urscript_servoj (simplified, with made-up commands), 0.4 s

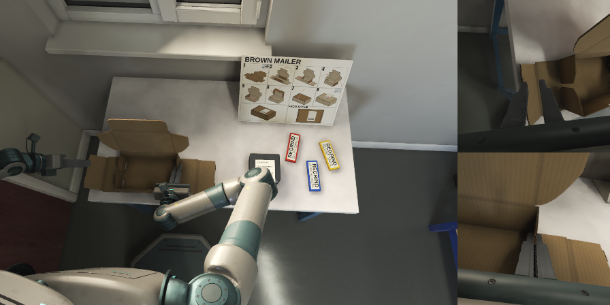R joints 51 20 -117 114 -17 -99 114, 508 -46 828, 86 1 -52, 1 -100 0, 2. L joints 53 73 -87 118 71 -38 51, 487 312 887, 27 -43 -86, 1 -89 45, 22. Torso joints 828. Base. Camera 177 -262 1969, 33 1 -94, 4 -100 0
right: servoj([0.8932, 0.3407, -2.0486, 1.9933, -0.2885, -1.7316, 1.9818])
right: rq_move(250)
left: servoj([0.9336, 1.2712, -1.5162, 2.0659, 1.2321, -0.6557, 0.8828])
left: rq_move(212)
set_torso([0.828])
set_base([0.000, 0.000, 0.0000])

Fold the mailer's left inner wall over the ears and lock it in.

right: servoj([0.8939, 0.3413, -2.0489, 1.9945, -0.2866, -1.7312, 1.9807])
right: rq_move(255)
left: servoj([1.0237, 1.2225, -1.5240, 1.9370, 1.4852, -0.8911, 0.6623])
